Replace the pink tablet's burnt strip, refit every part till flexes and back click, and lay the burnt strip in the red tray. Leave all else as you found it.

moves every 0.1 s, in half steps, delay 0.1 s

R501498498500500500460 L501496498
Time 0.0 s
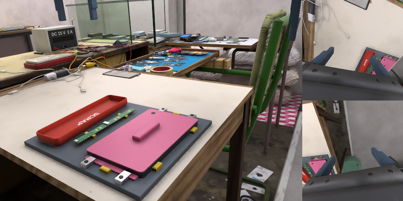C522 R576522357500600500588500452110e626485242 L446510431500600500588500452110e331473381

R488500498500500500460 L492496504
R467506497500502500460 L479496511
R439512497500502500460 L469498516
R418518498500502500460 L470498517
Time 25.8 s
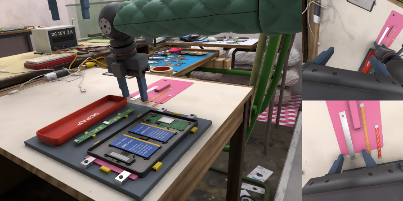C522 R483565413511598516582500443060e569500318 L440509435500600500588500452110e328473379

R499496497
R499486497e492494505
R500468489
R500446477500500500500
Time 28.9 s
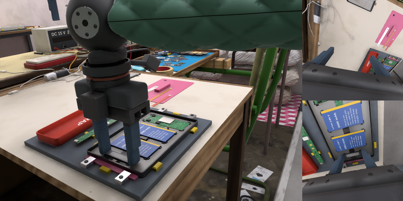C522 R482561336500600500582500443053e599503292 L440509435500600500588500452110e328474379

R501492498
R501482498e499488502
R511476510
R530480534
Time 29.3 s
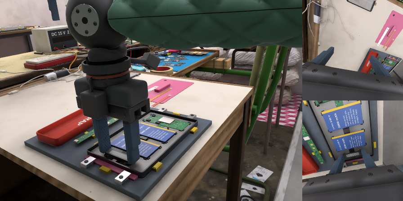C522 R482560336500600500582500443053e599502292 L440510435500600500588500452110e328474379

R551488559
R563494574
R567496580
R569498580e511500487
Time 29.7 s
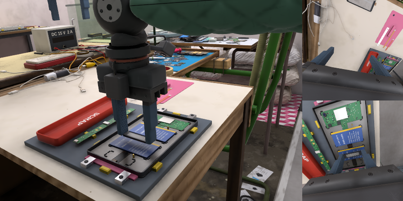C522 R491557347500600500582500443053e602500289 L440509435500600500588500452110e328474379

R569498580e507498492
R569496580e501500498
R569498580e499506504
R570494583e496502505
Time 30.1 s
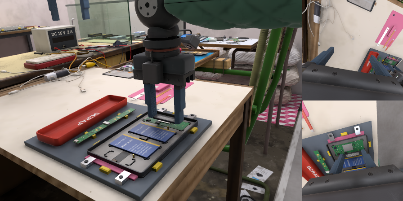C522 R504558364500600499582500443053e604500286 L440510435500600500588500452110e328474379

R560514569e492516510
R546526555e489518513
R526542529e493530508
R509530510e493520508
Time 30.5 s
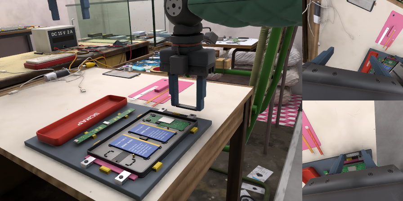C522 R517560379500600499582499443053e603501287 L440510435500600500588500452110e328474379

R502516501
hold
hold
hold
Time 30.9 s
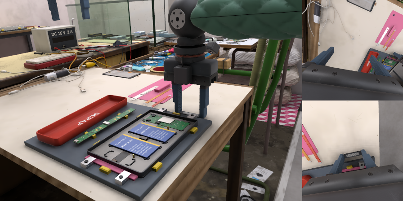C522 R518565381501600500582499443053e603502287 L440509435500600500588500452110e328474379

R499498497500500500540
hold
hold
hold
hold
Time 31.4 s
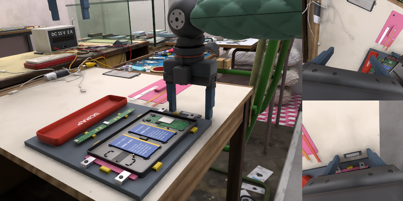C522 R518565381501600500582499443092e603503287 L440510435500600500588500452110e328474379

hold
hold
R501488498
R499476496
R486462480
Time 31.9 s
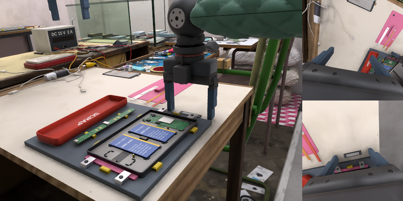C522 R518564381501600500582499443093e603502287 L440510435500600500588500452110e328474379

R469456461
R450468439
R437486422e499498502
R431498415
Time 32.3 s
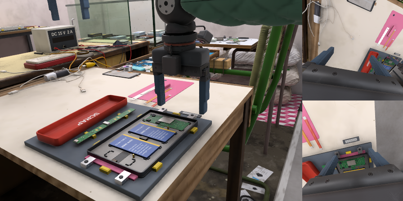C522 R510557372501600500582499443093e603500287 L440509435500600500588500452110e328474379

R430498413
R431496415
R431500415
R438506424e485510518
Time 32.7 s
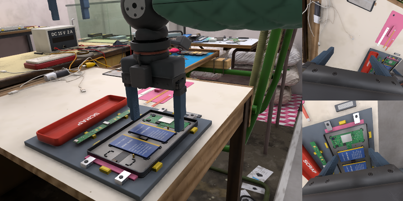C522 R496557354501600500582499443093e603500287 L440509435500600500588500452110e328475379

R452514440
R473518464499500502500
R490518486
R501510498
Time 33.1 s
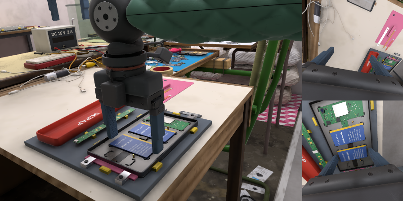C522 R487560344500600500582500443093e601501290 L440510435500600500588500452110e328474379

hold
hold
R501496498500500500486
hold
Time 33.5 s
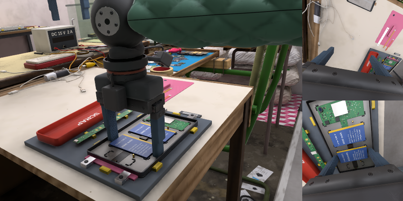C522 R487562344500600500582500443093e601503290 L440509435500600500588500452110e328474379

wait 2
R501496498500500500494
R499486497
R504478501
R520476522
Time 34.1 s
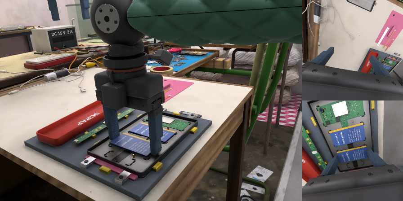C522 R487560344500600500582500443085e601502290 L440509435500600500588500452110e328474379

R540480547
R555488565e508498490
R564494575e505496493
R569498580e504500495
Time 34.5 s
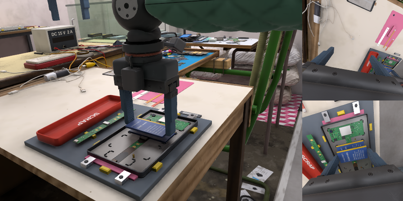C522 R496557355500600499582500443085e602500288 L440509435500600500588500452110e328474379

R569500580e503506497
R569496580e496502505
R569494580e493502508
R569496580e492506510
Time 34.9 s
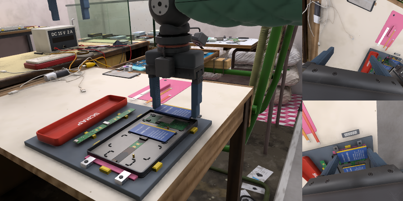C522 R510557372500600499582500443085e603499287 L440510435500600500588500452110e328474379

R564500576e488504515
R551524559
R534536540
R517536519
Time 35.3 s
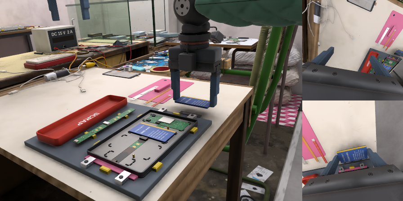C522 R522560387500600499582500443085e602500289 L440510435500600500588500452110e328475379

R505524504
R501508498
hold
R501498498
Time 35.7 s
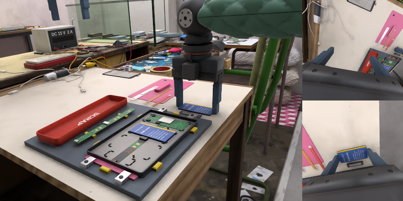C522 R523565388500600500582500443085e602503289 L440509435500600500588500452110e328474379

hold
R501498498500500500510
R501498498500500500508
hold
hold
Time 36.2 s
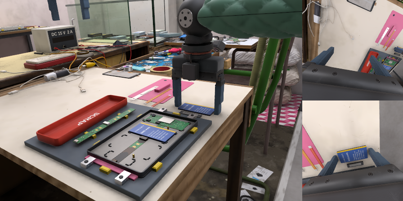C522 R523565388500600500582500443095e601503289 L440509435500600500588500452110e328474379

R501496496
R501488496
R498476495
R488460485
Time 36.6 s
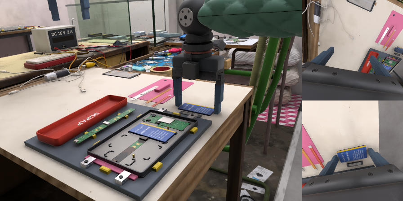C522 R523564388500600500582500443093e602503289 L440510435500600500588500452110e328474379

R475454470
R457466448e500490500
R441486429e500496500
R435496421e500502500
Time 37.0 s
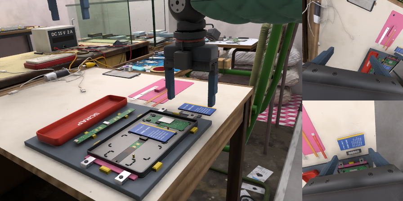C522 R517557381500600500582500443093e602500288 L440509435500600500588500452110e328474379

R433500420e496508505
R433496422
R436500425
R444506433
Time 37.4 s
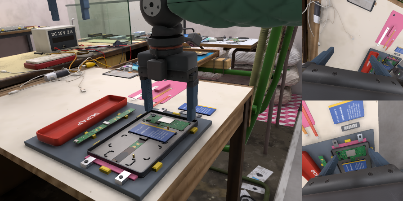C522 R503557365500600500582500443093e603499288 L440510435500600500588500452110e328475379

R458514446
R476518468
R491516488
R499510496
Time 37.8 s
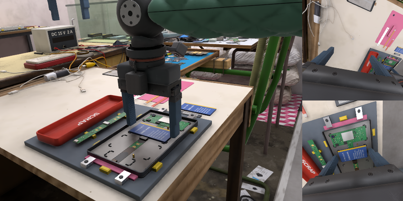C522 R495560356500600500582500443093e602502289 L440509435500600500588500452110e328475379

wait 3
R501498498500500500486
hold
hold
R501496498
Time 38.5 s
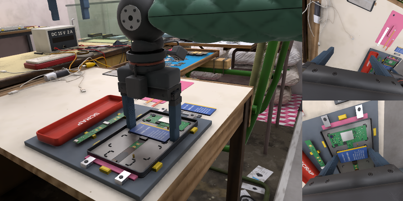C522 R495562356500600500582500443093e602503289 L440509435500600500588500452110e328475379

hold
hold
hold
hold
R501492498
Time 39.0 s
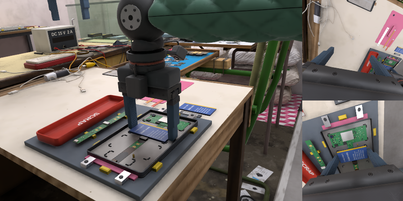C522 R495561356500600500582500443085e602503289 L440509435500600500588500452110e328475379

R501482498
R511476510
R529478532
R549484554
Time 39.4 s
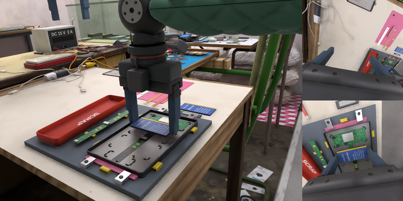C522 R497558358500600500582500443085e602501289 L440509435500600500588500452110e328475379

R561490571
R567494580e496498505
R567496580e492496510
R566496577
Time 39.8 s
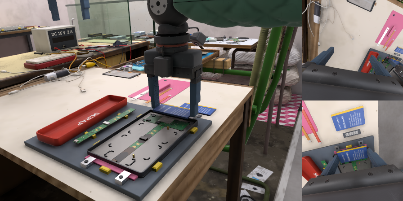C522 R509557373500600499582499443085e603500288 L440510435500600500588500452110e328475379

R566496577
R567496578
R567498578e481502523
R558510568
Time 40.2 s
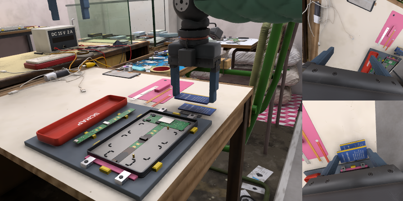C522 R523557389500600499582499443085e601500290 L440509435500600500588500452110e328475379

R542530549
R523542525
R512532509
R504516499
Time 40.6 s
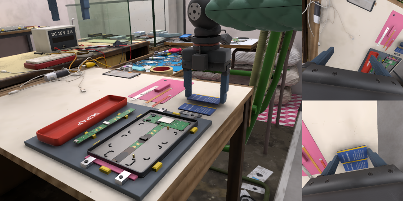C522 R531564399500600499582499443085e599503292 L440510435500600500588500452110e328475379

hold
R499498497
hold
hold
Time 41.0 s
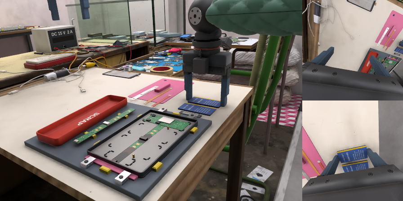C522 R531565399500600500582499443085e599504292 L440509435500600500588500452110e328475379

R501498498502500501510
R501498498502500501508
hold
hold
R501492498
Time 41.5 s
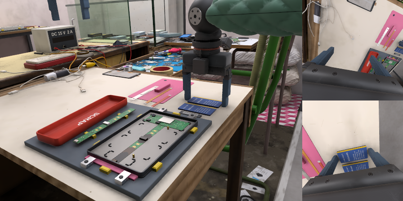C522 R531565399500600500582500443093e599504292 L440509435500600500588500452110e328475379

R501482498
R493468489
R481454476
R464458457e499480502
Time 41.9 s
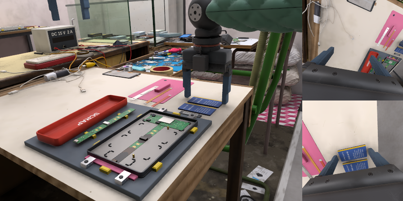C522 R530562398500600500582500443093e599503292 L440510435500600500588500452110e328475379

R448474438
R436486425
R431494420
R435494421
